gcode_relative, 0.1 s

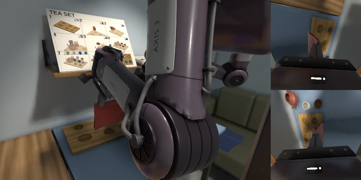R 414 -8 259, 41 0 -91, -91 -1 -41, 2. L 413 189 258, 41 0 -91, 91 0 41, 2. Base. Camera -108 430 502, 74 -59 -31, -61 -79 5

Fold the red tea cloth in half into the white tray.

T1 G91 G1 X5.0 Y-7.0 Z4.9 A0.1 B-0.5 C0.0 S0.0
T2 G91 G1 X4.5 Y-7.1 Z5.3 A0.0 B-0.8 C0.0 S0.0
